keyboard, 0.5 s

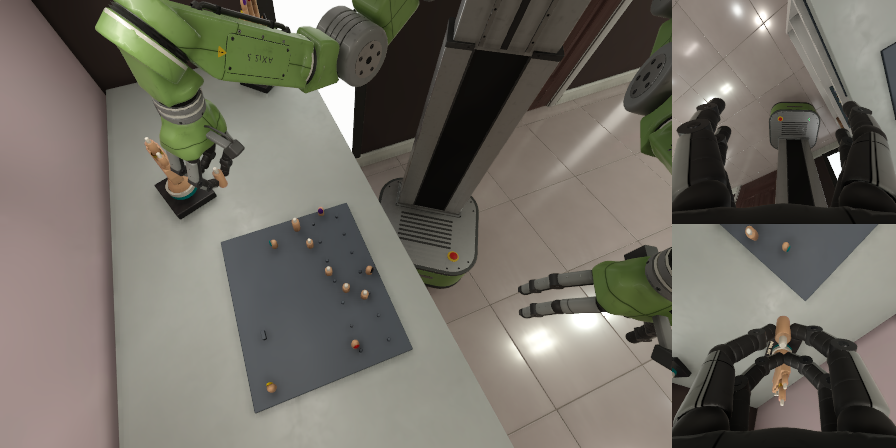R -229 430 346, -14 99 8, -49 0 -87, 11, tips 18 -14 146, 18 13 146, -18 5 143, -18 -6 143. L 360 471 108, 0 100 0, -97 0 24, 126, tips 18 74 147, 18 -74 147, -18 -74 147, -18 74 147. Base. Camera 638, -1 87 48, 100 1 0

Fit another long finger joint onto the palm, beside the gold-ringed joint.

R> a96 r29 w64 e3 x11
